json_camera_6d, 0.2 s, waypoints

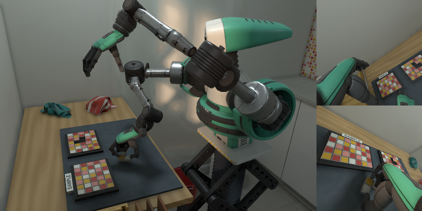R -134 211 1039, -3 93 38, -99 -8 10, 27, tips 17 18 107, 16 76 108, 6 43 68, -10 40 60, -21 39 55. L -181 -119 877, -2 92 40, 92 -13 36, 96, tips 15 12 123, 21 -106 124, 4 -106 125, -13 -107 122, -28 -104 102. Base. Camera 648, 2 -92 -39
{"right": {"position": [-0.134, 0.211, 1.039], "rotation": [-0.122, 0.370, -0.921, -0.992, -0.077, 0.101], "gripper": 0.027, "thumb": [0.017, 0.018, 0.107], "index": [0.016, 0.076, 0.108], "middle": [0.006, 0.043, 0.068], "ring": [-0.010, 0.040, 0.060], "little": [-0.021, 0.039, 0.055]}, "left": {"position": [-0.181, -0.119, 0.877], "rotation": [-0.381, -0.373, 0.846, 0.924, -0.134, 0.358], "gripper": 0.096, "thumb": [0.015, 0.012, 0.123], "index": [0.021, -0.106, 0.124], "middle": [0.004, -0.106, 0.125], "ring": [-0.013, -0.107, 0.122], "little": [-0.028, -0.104, 0.102]}, "base": [0.000, 0.000, 0.000]}

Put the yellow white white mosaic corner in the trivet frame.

{"right": {"position": [-0.171, 0.193, 1.061], "rotation": [0.217, 0.345, -0.913, -0.976, 0.060, -0.209], "gripper": 0.012, "thumb": [0.017, 0.027, 0.104], "index": [0.018, 0.066, 0.104], "middle": [0.006, 0.043, 0.066], "ring": [-0.010, 0.041, 0.058], "little": [-0.021, 0.040, 0.053]}, "left": {"position": [-0.181, -0.120, 0.878], "rotation": [-0.381, -0.372, 0.846, 0.924, -0.134, 0.358], "gripper": 0.096, "thumb": [0.015, 0.012, 0.123], "index": [0.021, -0.106, 0.124], "middle": [0.004, -0.106, 0.125], "ring": [-0.013, -0.107, 0.122], "little": [-0.028, -0.104, 0.102]}, "base": [0.000, 0.000, 0.000]}
